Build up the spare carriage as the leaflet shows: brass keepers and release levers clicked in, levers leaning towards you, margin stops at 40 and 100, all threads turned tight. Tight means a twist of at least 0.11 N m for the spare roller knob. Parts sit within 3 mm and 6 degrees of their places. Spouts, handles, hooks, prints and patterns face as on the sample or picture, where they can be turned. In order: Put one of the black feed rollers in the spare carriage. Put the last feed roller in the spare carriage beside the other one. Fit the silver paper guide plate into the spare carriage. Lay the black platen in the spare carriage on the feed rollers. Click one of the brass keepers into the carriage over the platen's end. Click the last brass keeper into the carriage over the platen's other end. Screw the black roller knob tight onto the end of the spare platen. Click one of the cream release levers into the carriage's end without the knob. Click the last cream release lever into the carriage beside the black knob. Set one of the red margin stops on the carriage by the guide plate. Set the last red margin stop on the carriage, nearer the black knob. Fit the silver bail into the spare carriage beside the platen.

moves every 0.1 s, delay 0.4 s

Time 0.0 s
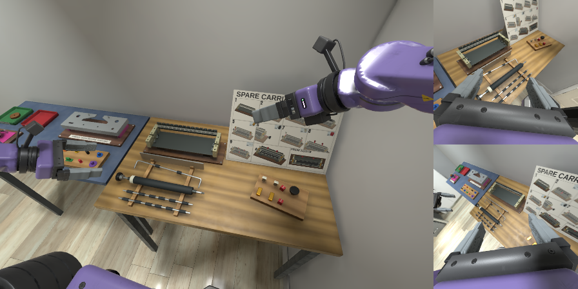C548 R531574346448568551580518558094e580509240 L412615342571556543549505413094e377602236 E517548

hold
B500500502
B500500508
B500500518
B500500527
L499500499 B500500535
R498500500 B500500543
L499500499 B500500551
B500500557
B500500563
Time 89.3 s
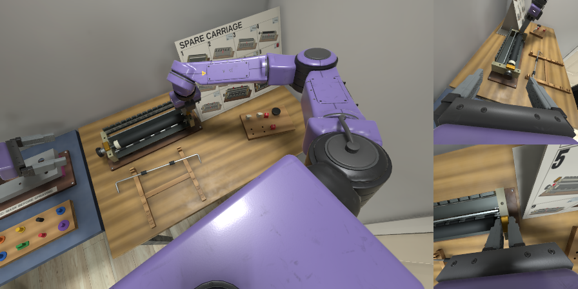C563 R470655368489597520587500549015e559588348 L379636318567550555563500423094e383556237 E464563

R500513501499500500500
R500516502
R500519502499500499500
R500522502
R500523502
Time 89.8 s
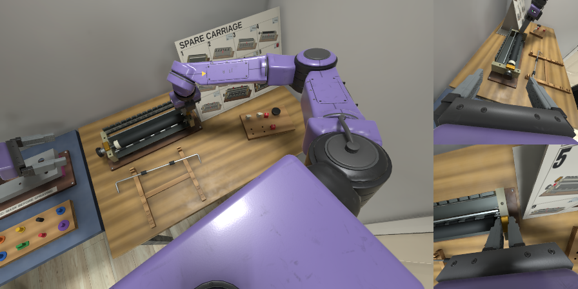C563 R470655368489597519587500549015e558588348 L379636318567550555563500423094e383556237 E464563

hold
hold
hold
hold
R500510501498500499500
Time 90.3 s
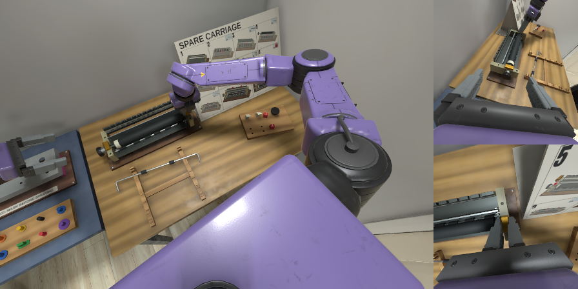C563 R469656370489597520587500549015e557589350 L379635319567550555563500423094e382556239 E464563

R501500500499500500500
R501498500
hold
R500497500
hold
hold
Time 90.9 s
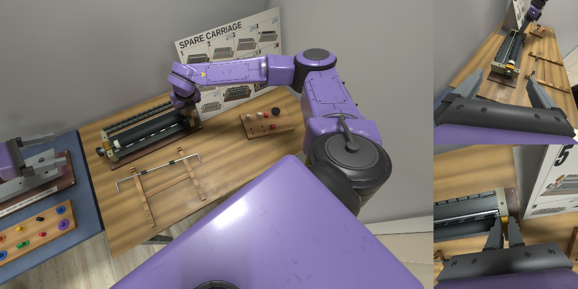C563 R470656368489597520587500549015e558588348 L379636318567550555563500423094e383556237 E464563

hold
R500499500499500500511
R500500500
hold
hold
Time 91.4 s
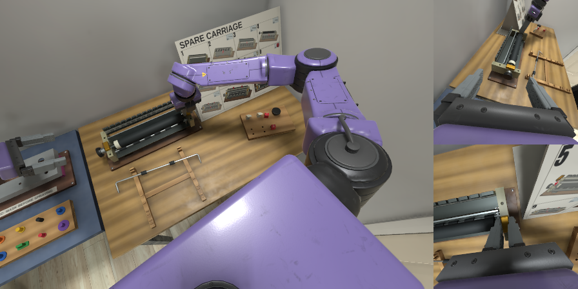C563 R470656368489597520587500549015e559588348 L379636318567550555563500423094e383556237 E464563

hold
hold
hold
hold
hold
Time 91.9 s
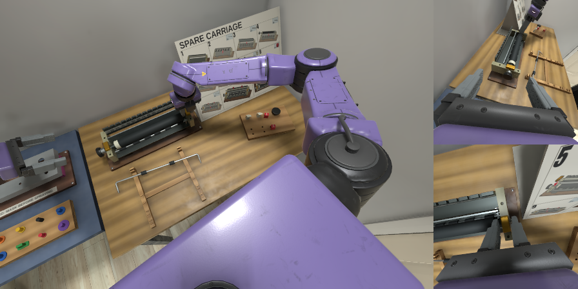C563 R470656368489597519587500549026e559588348 L379636318567550555563500423094e383556237 E464563

R500492500
R503484501
R516476503e517492498
R532474507501500500500
R548476511503502501500
R557479514505504502500
R561487516506506503500
